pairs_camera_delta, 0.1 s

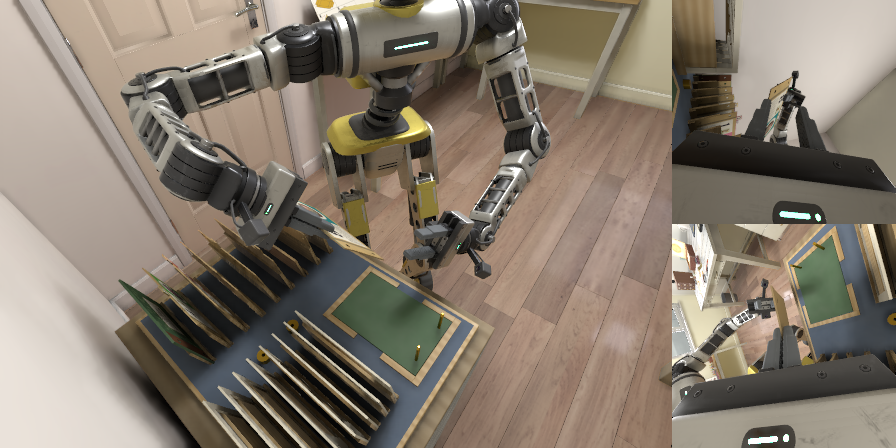R -19 8 547, 76 35 54, -51 85 16, 2. L 147 37 638, -77 6 -64, 33 -82 -47, 36. Base. Camera 642, -7 -70 -71

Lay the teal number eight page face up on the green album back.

R: position x=+27 y=+15 z=+1 rotation rx=+5.8 ry=+6.0 rz=-3.0 grip=-2 | L: position x=+0 y=+0 z=+0 | base forward=+0 left=+0 turn_left=+0.0
